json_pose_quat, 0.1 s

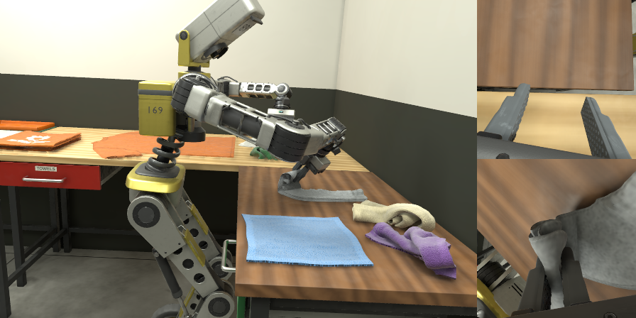R 378 -55 854, -41 41 -81, 56 -58 -58, 12. L 368 291 919, -10 -46 -88, -98 22 0, 55. Base. Camera 135 -1266 1184, 5 97 -22, 100 -4 5
{"right": {"position": [0.378, -0.055, 0.854], "rotation": [0.283, -0.882, -0.358, 0.117], "gripper": 0.012}, "left": {"position": [0.368, 0.291, 0.919], "rotation": [0.188, 0.605, -0.759, 0.152], "gripper": 0.055}, "base": [0.000, 0.000, 0.000]}

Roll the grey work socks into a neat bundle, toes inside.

{"right": {"position": [0.371, -0.048, 0.856], "rotation": [0.231, -0.912, -0.329, 0.084], "gripper": 0.011}}
